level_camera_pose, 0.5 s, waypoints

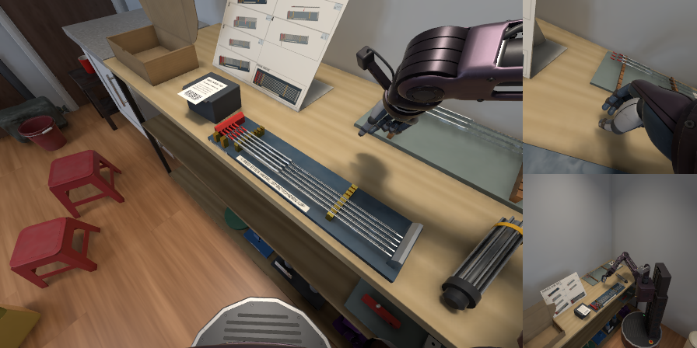R 219 294 348, -28 95 18, 80 12 59, 14, tips 12 26 105, 20 53 106, 6 52 105, -8 34 55, -18 33 50. Base. Head 2 52. Camera 1146, 0 79 62, 100 0 0
R555574337472595518580512559014t500500500i500500500m500500500r500500500l500500500 B500500500 E500500

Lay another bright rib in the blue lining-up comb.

R604574347472594517580513559014t500499500l501500500
